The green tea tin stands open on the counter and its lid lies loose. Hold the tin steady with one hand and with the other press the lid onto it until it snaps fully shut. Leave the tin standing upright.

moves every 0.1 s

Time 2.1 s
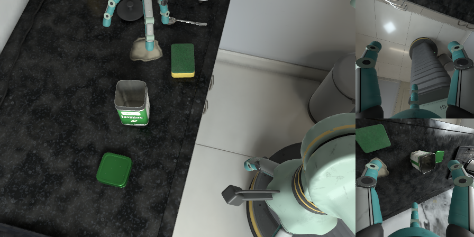C566 R477665379490588454432460439142t500418647i571541647m429541647e548635427 L538635273500600500449500586142t500582647i571459647m429459647e587589223

R492503469492510493500
R494500473494507495500
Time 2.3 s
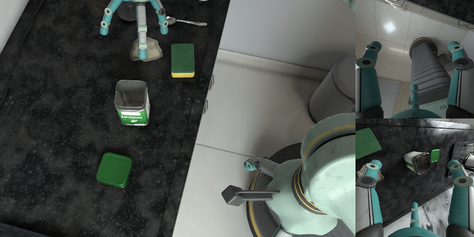C566 R475666374491586450427460445142t500418647i571541647m429541647e545639423 L538635273500600500449500586142t500582647i571459647m429459647e587589223

R496499479496505496500
R498498487497503498500
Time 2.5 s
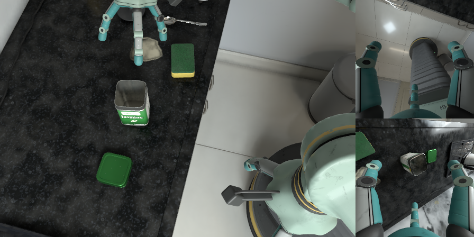C566 R474666370491585448424461448142t500418647i571541647m429541647e543641420 L538635273500600500449500586142t500582647i571459647m429459647e587589223

R500498494498502499500
hold
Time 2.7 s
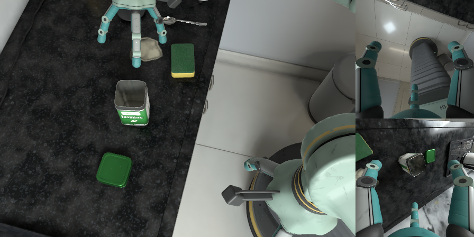C566 R474666370491585448423461449142t500418647i571541647m429541647e542642419 L538635273500600500449500586142t500582647i571459647m429459647e587589223

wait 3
R502499499
hold
R504498499
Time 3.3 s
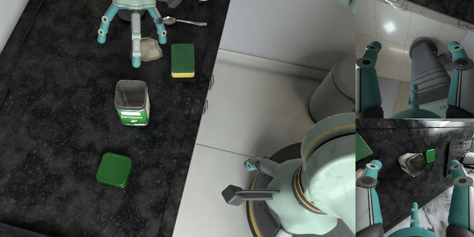C566 R474666369491585447423460449142t500418647i571541647m429541647e542642419 L538635273500600500449500586142t500582647i571459647m429459647e587589223

hold
hold
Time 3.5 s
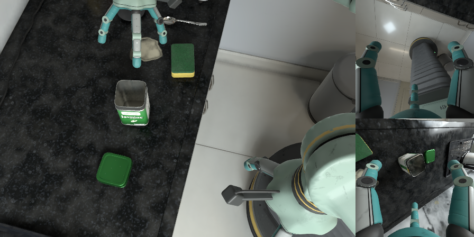C566 R474666369491585447423461449142t500418647i571541647m429541647e542642419 L538635273500600500449500586142t500582647i571459647m429459647e587589223

R503498499
hold
hold
